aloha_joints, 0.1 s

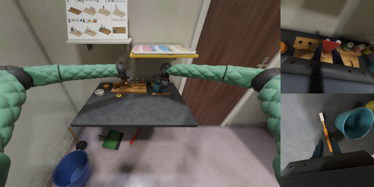R joints 96 41 -101 94 -91 78 -37, 865 -197 51, 10 1 -99, 99 0 10, 26. L joints 97 39 -102 99 46 -59 -107, 967 138 128, 76 -5 -64, -7 -100 -1, 31. Torso joints 538. Base. Head 0 34. Camera 153 0 515, 82 0 -57, 0 -100 0
[1.695, 0.679, -1.772, 1.728, 0.804, -1.027, -1.873, 0.28, 1.682, 0.714, -1.766, 1.644, -1.584, 1.369, -0.639, 0.24, 0.538, 0.000, 0.000, 0.000, 0.000, 0.602]

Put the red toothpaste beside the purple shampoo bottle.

[1.685, 0.658, -1.768, 1.656, 0.802, -1.022, -1.875, 0.18, 1.682, 0.714, -1.766, 1.645, -1.584, 1.369, -0.639, 0.24, 0.538, 0.000, 0.000, 0.000, 0.001, 0.602]
